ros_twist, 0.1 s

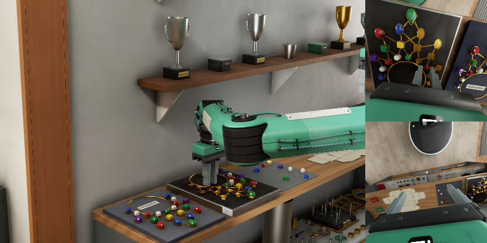R 402 -135 313, 0 0 -100, 0 100 0, 110. L 650 314 49, 0 0 -100, 0 100 0, 18. Camera -387 1483 671, 68 -68 -27, -71 -71 2

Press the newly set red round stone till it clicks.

right_twist: {linear: {x: 0.000, y: 0.000, z: 0.000}, angular: {x: 0.00, y: 0.00, z: 0.00}}
right_gripper: {position: 0.110}
left_twist: {linear: {x: 0.000, y: 0.000, z: 0.000}, angular: {x: 0.00, y: 0.00, z: 0.00}}
left_gripper: {position: 0.018}
